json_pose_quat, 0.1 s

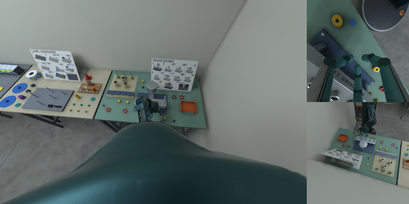R 441 -45 61, 0 0 -100, -17 99 0, 24, tips 0 -20 152, 17 10 153, -17 10 153. Base. Camera 96 -8 873, 49 -6 -87, -12 -99 0
{"arm": {"position": [0.441, -0.045, 0.061], "rotation": [0.000, -0.083, 0.997, 0.001], "gripper": 0.024, "thumb": [0.000, -0.020, 0.152], "index": [0.017, 0.010, 0.153], "middle": [-0.017, 0.010, 0.153]}, "base": [0.000, 0.000, 0.000]}

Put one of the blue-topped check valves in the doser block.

{"arm": {"position": [0.423, -0.063, 0.058], "rotation": [0.000, -0.047, 0.999, 0.000], "thumb": [0.000, -0.020, 0.153], "middle": [-0.018, 0.011, 0.153]}}
